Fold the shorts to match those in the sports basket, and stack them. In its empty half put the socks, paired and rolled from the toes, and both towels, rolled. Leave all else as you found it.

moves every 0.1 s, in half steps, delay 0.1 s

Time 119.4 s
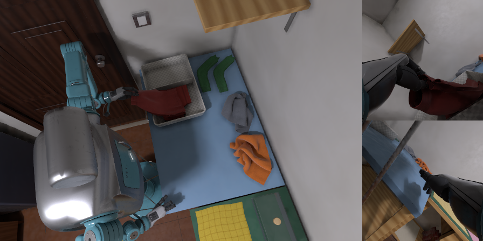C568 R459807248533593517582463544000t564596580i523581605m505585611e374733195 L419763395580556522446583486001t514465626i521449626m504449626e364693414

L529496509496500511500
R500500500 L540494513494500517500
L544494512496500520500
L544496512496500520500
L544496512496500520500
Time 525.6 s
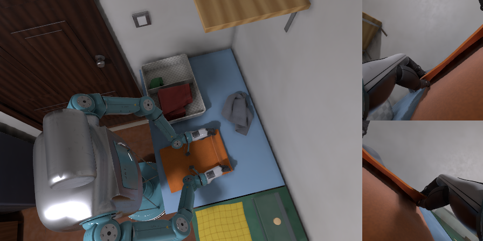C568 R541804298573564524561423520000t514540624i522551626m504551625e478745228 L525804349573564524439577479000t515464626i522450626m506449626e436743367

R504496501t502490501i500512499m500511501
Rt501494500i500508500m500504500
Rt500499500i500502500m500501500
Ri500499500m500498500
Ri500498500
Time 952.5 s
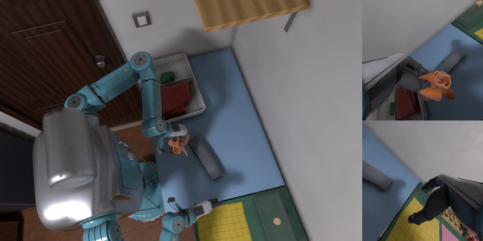C568 R512771251526596509591473531080t515499624i521594626m504594625e454729169 L480740322487599494409486460005t517466625i528448626m504443624e448688387

hold
hold
hold
hold
hold
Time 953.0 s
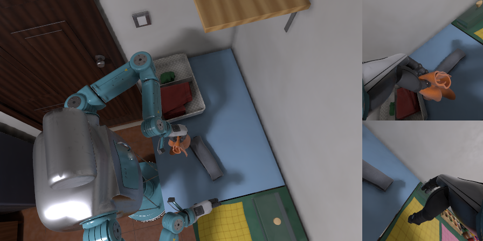C568 R512771251526596509591473531080t515499624i521594626m504594625e454729169 L480739322487599494409486460005t517466625i528448626m504443624e448688387

L498500499
R501500498 L490504497
R504498495 L481510494499500502500
R505498491 L470518488499498504500
R507496490 L463524486499498504500
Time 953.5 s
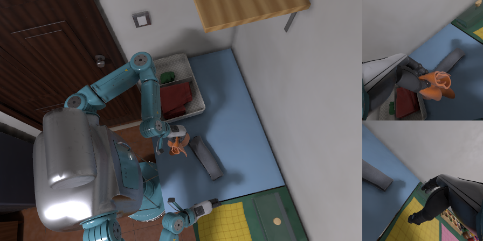C568 R512771251526596509591473531080t515499624i521594626m504594625e454727169 L478741322487599493410485460005t517466625i528448626m504443624e448689386

R508496488 L461528483499498504500e509510490
R509496486 L465528485499496504500e511498487
R509496486 L469528484498496506500e511492480
R509496486 L471526485498496506500e509498484
R507496485 L473530485498498506500
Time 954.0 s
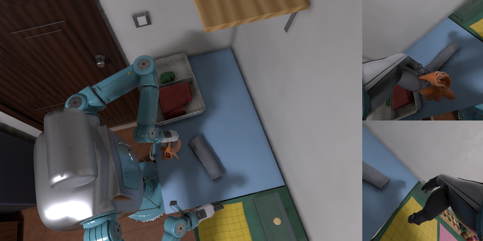C568 R514770248526596509591473531080t515499624i521594626m504594625e454724167 L469747318484598492412482457005t517466625i528448626m504443624e450690383

R509496486 L480532485498498506500
R511496485501500498500 L485530487499498504500
R511496485 L489532488499496504500
R509496484 L495532488499496504500
R509494484 L501532490497498503500
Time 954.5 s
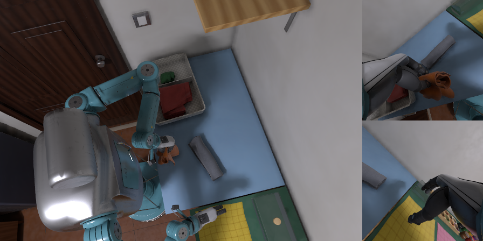C568 R517768243526596509591472530080t515499624i521594626m504594625e454718164 L464757314480597490414477454005t517466625i528448626m504443624e453696379

R512494481 L506534489497498501500
R512494481 L506536489
R513494479 L509538486500498500500
R513494479 L509538484
R513494479 L512538483500498500500e507518477
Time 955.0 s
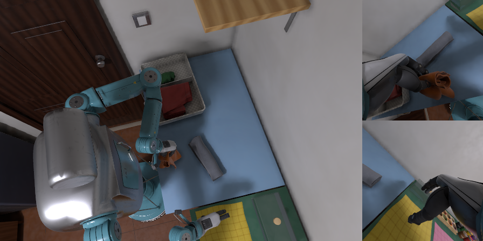C568 R520767238526596509591472530080t515499624i521594626m504594625e454711161 L465766310479597488415476453005t517466625i528448626m504443624e454703375

R512494481 L512538481
R512496483 L514536481500498500500e503532478
R509496484 L514534481
R506496487 L514534481
R504496487 L515532480500498500500
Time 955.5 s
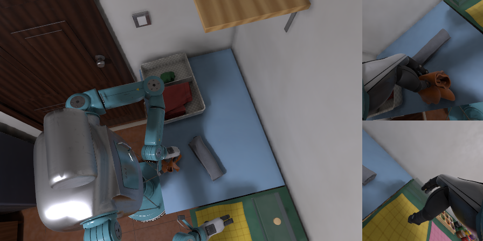C568 R523766234526596509591472530080t515499624i521594626m504594625e454706160 L469775306479597488416476451005t517466625i528448626m504443624e455708371

R504498489 L517530480
R504498489 L519530479
R504496489 L520528477499498497500
R504496489 L520528477
R503498490 L522528478
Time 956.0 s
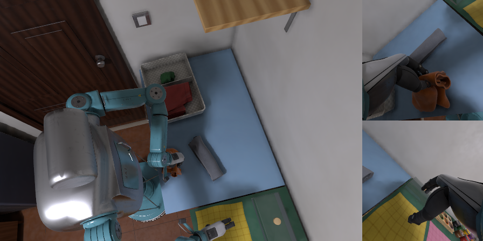C568 R524765231526596509591472531080t515499624i521594626m504594625e454701159 L473783300479597488417476450005t517466625i528448626m504443623e456714364

R502498492 L522528478500498500500
R502500494 L524528478
R501500496 L524528478
L523528480
L524526483e490532478
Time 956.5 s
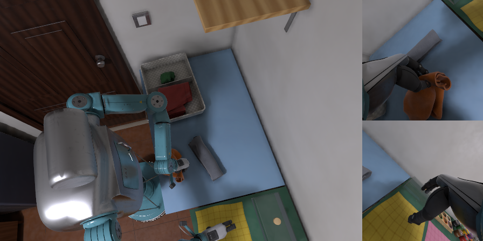C568 R525765229526596509591472530080t515499624i521594626m504594625e455698159 L480791294480597488418476448005t517466625i528448626m504443623e456719355

L523528482e483542480
L524530483e482542477
L524528483498500499500e483538476
L524528485e485534476
L521522488e488528479
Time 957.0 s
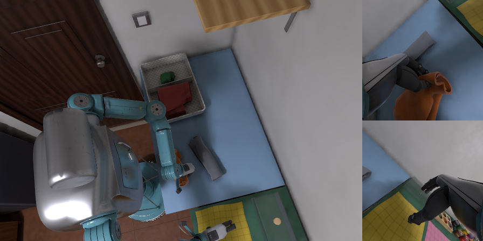C568 R525764229526596509591472530080t515499624i521594626m504594625e454699159 L487799289479597487418476448005t517466625i528448626m504443623e452729349

L516516490e491520482
L508508496
L503504499
hold
L500500500
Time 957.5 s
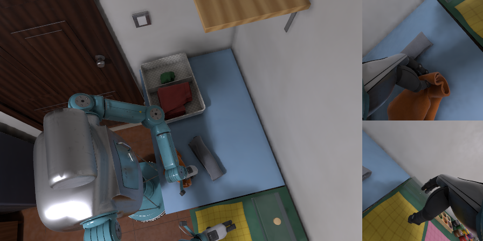C568 R525765229526596509591472530080t515499624i521594626m504594625e454698159 L489802288480597487418476448005t517466625i528448626m504443623e451731347

R501500498
hold
hold
Lt501475490i492513494m500502499
L500498500t500494497i494499499m500491501e494510498
Lt499517500i494477501m500477502e490514499
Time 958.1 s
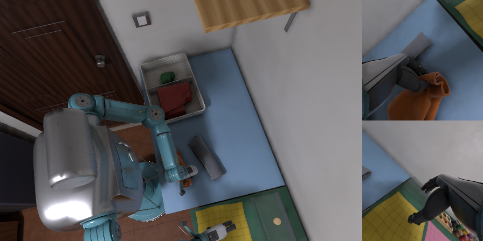C568 R525764229526596509591472530080t515499624i521594626m504594625e455698159 L489801288480597487418476448007t515465625i525446626m504441624e450732347

L500498500t500526500i497473500m500481502
Lt501528500i497475499m500482501e494512498
L500498500t500515499i498484498m500490500
L498498499t500504499i499493499e490514497
L500496500t500499500i500498500e490512497
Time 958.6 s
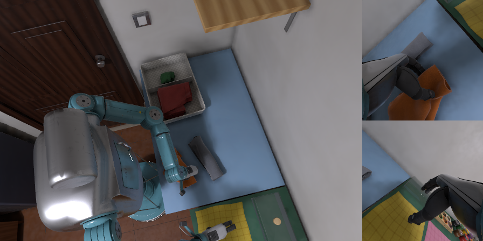C568 R525765229526596509591472530080t515499624i521594626m504594625e455698159 L489801288480597487418476449060t515492624i521416625m504417626e449735347

hold
L500498500
hold
L500496500
L500492500
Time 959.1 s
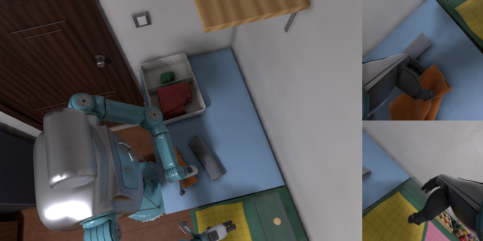C568 R525765229526596509591472530080t515499624i521594626m504594625e454698159 L489800288480597487418476449060t515491624i521416626m504415626e448736347

L500486500
L500484500
L500482500
L500484500
L500484500
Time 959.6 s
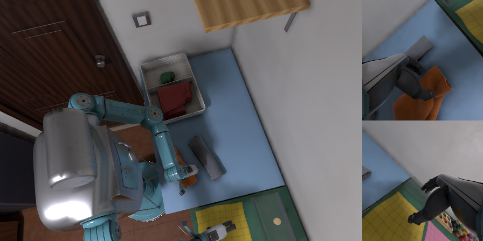C568 R525764229526596509591472530080t515499624i521594626m504594625e454698159 L489797288480597487418476449060t515491624i521416626m504415626e448735348

hold
hold
hold
L504488501503500499500t500506500i500494500m500495500
L505476504504500495500t500511500i500489500m500489500
L508466507504500493500t500516500i500484500m500485500
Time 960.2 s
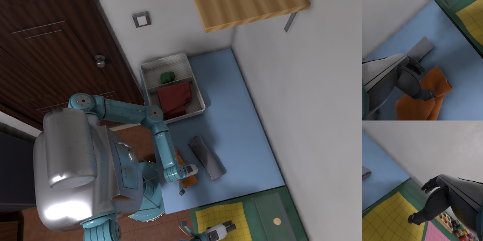C568 R525765229526596509591472530080t515499624i521594626m504594625e454698159 L489794288480597488418477448062t515492624i521415626m504414626e449734348

L513464513505500491500t500517499i500487500m500483500
L516472516505500491500i500492499
L519486519507502492500i500495498
L522496524506502494500
L527500528504502495500
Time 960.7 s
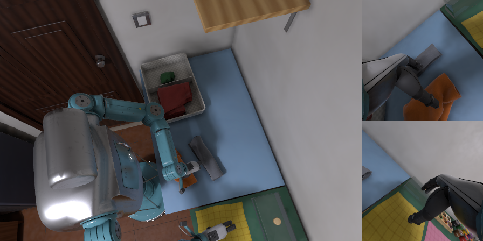C568 R525764229526596509591472530080t515499624i521594626m504594625e454698159 L493787292487599492416485448096t515511623i521399626m504394626e451731350

L529500533502502494500e506488521
L531500535504502493500e505486523
L531500535504502493500
L533500534504502493500
L533500534502502492500
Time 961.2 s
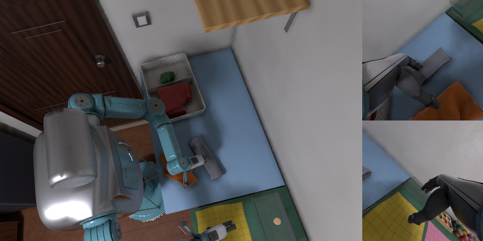C568 R525764229526596509591472530080t515499624i521594626m504594625e455698159 L502787301493600497414493449096t515512623i521398626m504394626e452728356

L530502531502502494500
L529506526504502495500
L528512524504502493500
L527520521504500493500
L526528519502500494500
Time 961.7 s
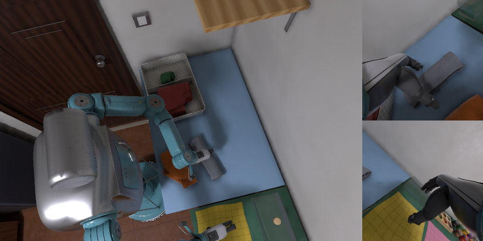C568 R525764229526596509591472530080t515499624i521594626m504594625e455698159 L509788308498600500413498451096t515512623i521398626m504394626e451727358

L520526515502502494500
L515520511
L508510507
L504504501
hold
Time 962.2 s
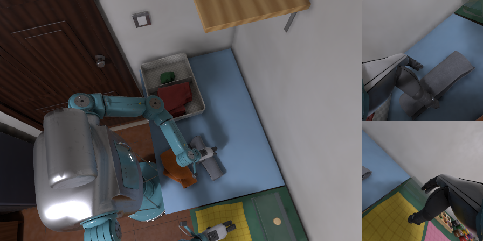C568 R525764229526596509591472530080t515499624i521594626m504594625e455698159 L514794312502600501413502451096t515512623i521398626m504394626e451729358

hold
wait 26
L500504500
L502508501e503496497
L502512501
L501516503
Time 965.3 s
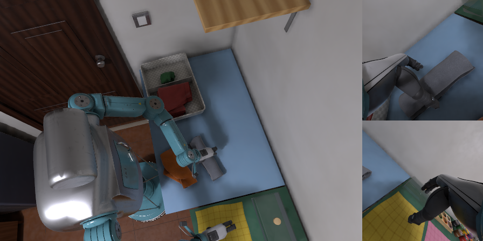C568 R525764229526596509591472530080t515499624i521594626m504594625e455698159 L515795312502600501413503451096t515512623i521398625m504394626e451729357

L501520503
L503518503
L502518501501500498500
L500518500
L500518500
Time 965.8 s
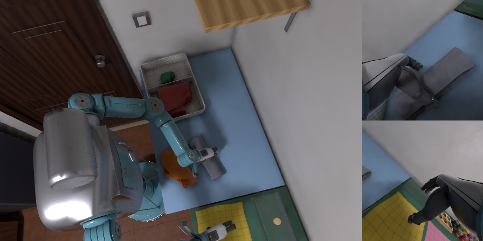C568 R525765229526596509591472530080t515499624i521594626m504594625e455698159 L515800313503600502413503451096t515512623i521398625m504394626e450731356

L500518500
L502518501
L500518500
L500518500
L500518500
